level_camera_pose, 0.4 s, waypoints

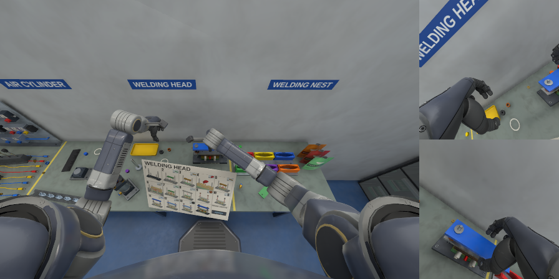R 4 649 428, 0 100 0, 0 0 100, 55, tips 15 12 124, 24 82 126, 6 82 125, -10 40 66, -21 39 59. L -246 537 415, 0 100 0, -1 0 -100, 52, tips 15 -13 124, 24 -80 126, 7 -80 125, -10 -40 66, -21 -39 60. Base. Head 0 54. Camera 821, 0 81 58, 100 0 0
R501662357500600500500500600055t500500500i500500500m500500500r500500500l500500500 L438634354500600500499500400052t500500500i500500500m500500500r500500500l500500500 B500500500 E500500

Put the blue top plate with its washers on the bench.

R501667357501600500501500600056t500499501 Lt500501500
